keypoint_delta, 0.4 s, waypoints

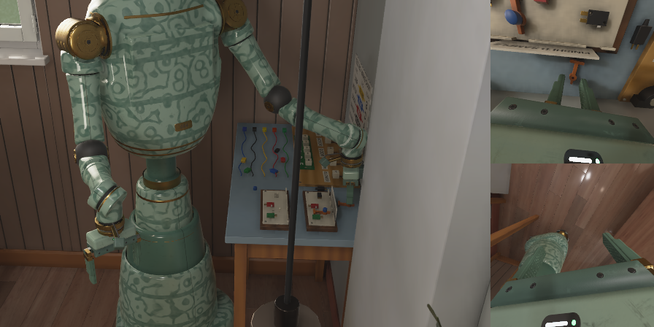R -310 910 1144, 0 100 0, -78 0 -62, 110. L 350 939 1556, 7 100 -1, 17 0 99, 28. Base. Camera 972, 1 47 88, 100 -2 0

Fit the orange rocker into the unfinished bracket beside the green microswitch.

R500500500 L500524500500500501500500501 B500500500
